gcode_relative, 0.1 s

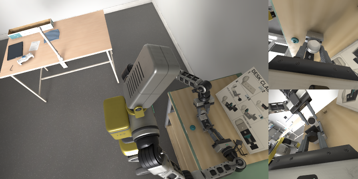R 452 -125 73, -15 96 -23, 91 4 -41, 30. L 446 -2 77, 2 -42 -91, 100 5 0, 44. Base. Camera 42 -331 1106, 0 52 -86, 97 -20 -11

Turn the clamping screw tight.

T1 G91 G1 X-0.4 Y0.1 Z0.7 A-0.3 B6.2 C0.2 S44.2
T2 G91 G1 X0.0 Y0.0 Z0.0 A0.0 B0.0 C0.0 S33.3
